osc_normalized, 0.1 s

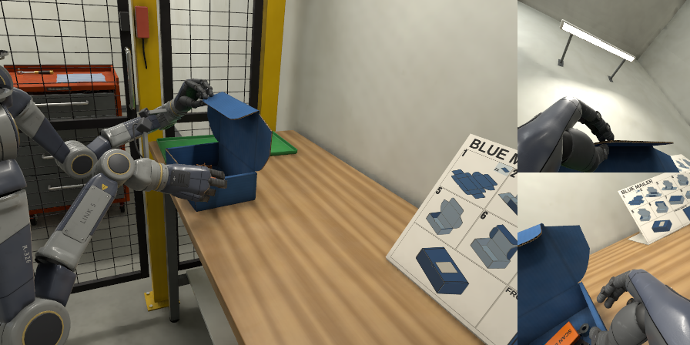R 504 -105 934, 68 53 -51, 66 -74 11, 35, tips 14 22 124, 24 72 125, 6 72 125, -10 40 66, -21 39 60. L 599 126 1074, 29 -96 -5, -14 1 -99, 1, tips 7 -40 122, 23 -52 124, 7 -60 127, -10 -43 56, -22 -42 51. Base. Camera 159 -851 1321, 50 77 -40, 85 -52 6

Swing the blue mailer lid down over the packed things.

[0.020, -0.036, 0.106, -0.017, -0.001, 0.030, 0.27, 0.000, 0.000, 0.000, 0.000, 0.000, 0.000, 0.000, 0.000, 0.000, 0.000, 0.000, 0.000, 0.000, 0.000, 0.000, 0.002, 0.052, 0.027, 0.015, 0.108, 0.038, 0.93, 0.004, 0.025, 0.000, 0.003, -0.028, 0.000, 0.001, -0.023, -0.001, 0.000, 0.000, 0.000, 0.000, 0.000, 0.000, 0.000, 0.000, 0.000]
